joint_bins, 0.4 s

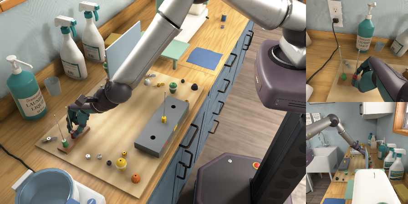R joints -16 68 17 73 72 -26 -25, 710 292 929, 25 43 -87, 87 -49 0, 4, tips 15 32 124, 16 58 126, 7 44 71, -10 40 63, -21 39 57. Torso joints 815. Base. Camera 338 780 1608, 15 -70 -70, -98 -22 0

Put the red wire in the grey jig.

124 101 131 164 131 108 148 0 128 127 128 128 128 128 128 128 125 128 129 124 128 129 126 128 128 128 128
